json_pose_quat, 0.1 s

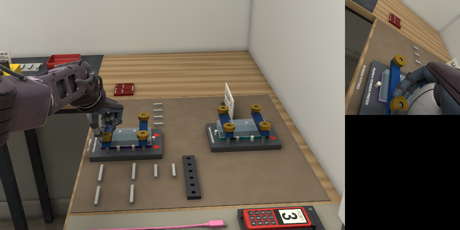R 371 -188 65, -1 1 -100, 74 68 0, 17, tips 10 24 104, 21 51 104, 6 56 106, -8 35 47, -18 35 43. Base. Camera 191 -968 537, 36 80 -48, 91 -42 -2
{"arm": {"position": [0.371, -0.188, 0.065], "rotation": [0.004, -0.402, -0.916, -0.001], "gripper": 0.017, "thumb": [0.010, 0.024, 0.104], "index": [0.021, 0.051, 0.104], "middle": [0.006, 0.056, 0.106], "ring": [-0.008, 0.035, 0.047], "little": [-0.018, 0.035, 0.043]}, "base": [0.000, 0.000, 0.000]}

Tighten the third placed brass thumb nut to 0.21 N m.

{"arm": {"position": [0.372, -0.190, 0.065], "rotation": [0.003, -0.404, -0.915, 0.001], "gripper": 0.018, "thumb": [0.010, 0.021, 0.104], "index": [0.021, 0.053, 0.104], "middle": [0.007, 0.058, 0.106], "ring": [-0.008, 0.035, 0.048], "little": [-0.018, 0.034, 0.043]}}
